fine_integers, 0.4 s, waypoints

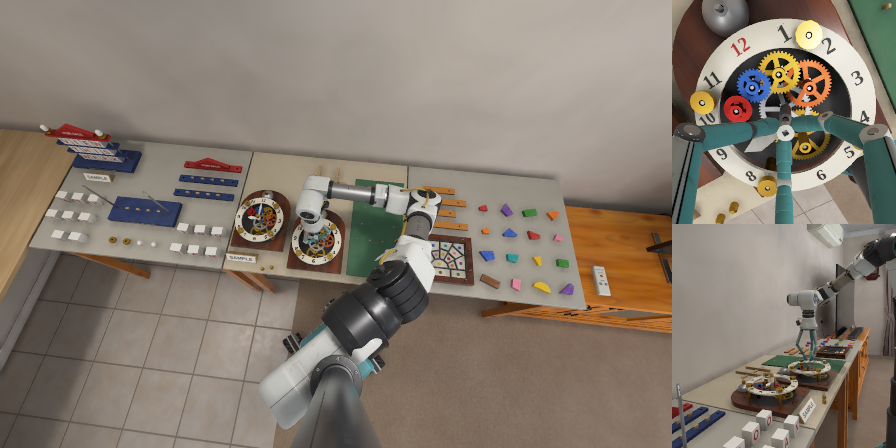R 395 -234 112, 0 0 -100, -96 27 0, 12, tips 0 -11 199, 12 7 199, -11 7 199. Base. Head -39 67. Camera 20 -45 1229, 30 -24 -92, -62 -78 0
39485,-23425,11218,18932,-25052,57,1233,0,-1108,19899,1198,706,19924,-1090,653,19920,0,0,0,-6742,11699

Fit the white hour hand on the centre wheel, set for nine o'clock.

39444,-23411,9644,18924,-25034,-36,1094,0,707,19199,-1205,-697,18821,1316,-742,18818,57,47,1,-6738,11697
